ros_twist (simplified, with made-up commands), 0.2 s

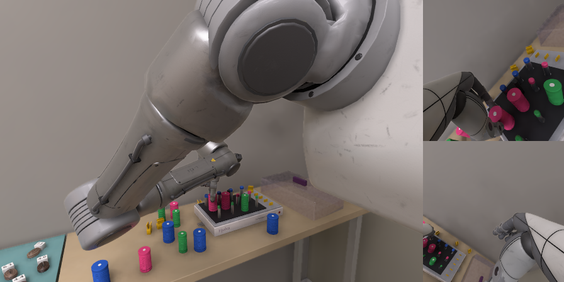R 485 -180 530, 0 0 -100, 100 0 0, 104, tips 9 -10 133, 25 112 135, 7 113 135, -11 113 131. L 590 52 104, 0 0 -100, -95 30 0, 14, tips 15 -29 134, 16 -72 135, 7 -48 68, -12 -47 60. Base. Camera -109 379 466, 88 -42 -21, -43 -90 -2

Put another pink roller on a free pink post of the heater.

right_twist: {linear: {x: 0.000, y: 0.000, z: 0.000}, angular: {x: 0.00, y: 0.00, z: 0.00}}
right_gripper: {position: 0.104}
right_thumb: {thumb_x: 0.000, thumb_y: 0.000, thumb_z: 0.000}
right_index: {index_x: 0.000, index_y: 0.000, index_z: 0.000}
right_middle: {middle_x: 0.000, middle_y: 0.000, middle_z: 0.000}
right_ring: {ring_x: 0.000, ring_y: 0.000, ring_z: 0.000}
left_twist: {linear: {x: -0.001, y: -0.001, z: -0.005}, angular: {x: 0.00, y: 0.00, z: 0.00}}
left_gripper: {position: 0.000}
left_thumb: {thumb_x: 0.002, thumb_y: 0.013, thumb_z: 0.003}
left_index: {index_x: 0.002, index_y: -0.014, index_z: 0.004}
left_middle: {middle_x: 0.000, middle_y: 0.000, middle_z: 0.000}
left_ring: {ring_x: 0.000, ring_y: 0.000, ring_z: 0.000}
cmd_vel: {linear: {x: 0.000, y: 0.000}, angular: {z: 0.00}}
